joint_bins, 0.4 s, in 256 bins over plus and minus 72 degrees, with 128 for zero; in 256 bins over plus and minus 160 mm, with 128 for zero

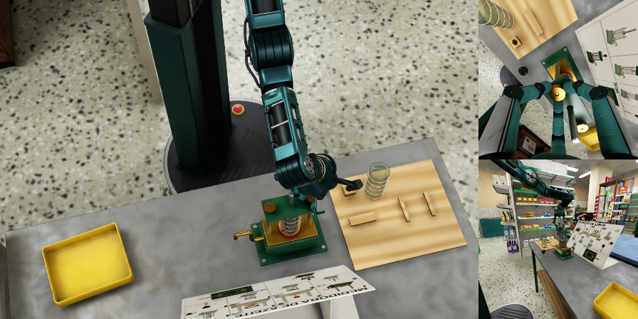R joints 55 50 31 34 -103 58, 414 -378 221, 0 0 -100, -38 -93 0, 24, tips 0 -21 152, 16 9 151, -18 10 152. Torso joints 842. Base. Camera 599 -1050 1668, -23 42 -88, 90 42 -4

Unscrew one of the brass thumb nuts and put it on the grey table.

130 104 176 137 152 197 39 128 128 128 128 128 128 128 128 128 128 128 128 128
